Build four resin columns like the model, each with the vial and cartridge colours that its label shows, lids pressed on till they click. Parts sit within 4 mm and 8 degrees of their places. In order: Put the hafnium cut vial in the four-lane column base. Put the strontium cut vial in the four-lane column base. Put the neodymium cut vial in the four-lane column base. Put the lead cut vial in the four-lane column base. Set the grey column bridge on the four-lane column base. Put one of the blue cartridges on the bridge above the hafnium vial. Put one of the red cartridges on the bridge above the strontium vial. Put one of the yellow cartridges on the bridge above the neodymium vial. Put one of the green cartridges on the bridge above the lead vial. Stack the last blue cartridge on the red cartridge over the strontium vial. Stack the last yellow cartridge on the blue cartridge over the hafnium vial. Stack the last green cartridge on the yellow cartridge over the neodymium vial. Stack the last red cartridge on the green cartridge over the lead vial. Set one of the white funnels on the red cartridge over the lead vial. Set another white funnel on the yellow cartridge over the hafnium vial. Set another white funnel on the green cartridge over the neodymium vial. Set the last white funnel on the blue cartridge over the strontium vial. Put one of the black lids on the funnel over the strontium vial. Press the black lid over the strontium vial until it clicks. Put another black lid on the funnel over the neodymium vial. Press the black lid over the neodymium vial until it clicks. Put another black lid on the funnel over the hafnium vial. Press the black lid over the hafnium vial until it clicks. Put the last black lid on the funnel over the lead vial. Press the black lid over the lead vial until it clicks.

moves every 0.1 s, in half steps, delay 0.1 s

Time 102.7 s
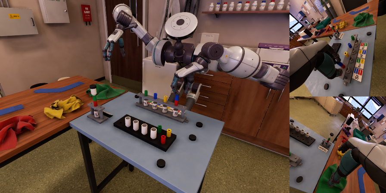C526 R451555509500600500441500419119t521486652i530630654m506630655e451488644 L552587445498600500599502517029t521468653i533418654m509417654e684573457

L494482485m500496502
L487474473m501500500
L475484448i500502499m500502499
L465506423i500504498m500503499e457504476
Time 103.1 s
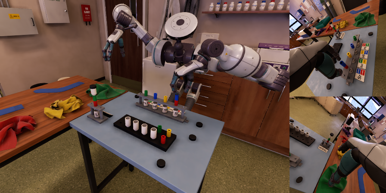C526 R451556509500600500441500419119t521486652i530630654m506630655e451488644 L550584440500600500599500517035t521468653i534411656m509414655e680573455

L460528410i500504498e455508477
L459540408e453514478
L460548410i500501500e454520480
L461552412e455522482
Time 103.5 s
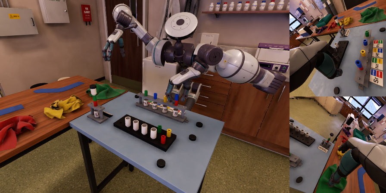C526 R451556509500600500441500419119t521486652i530630654m506630655e451488644 L540591418501600501599499517031t521468653i534416654m509416655e668576449

L463558415e453524483
L465564419e454524485
L470570427e462528490
L475572440e471526494
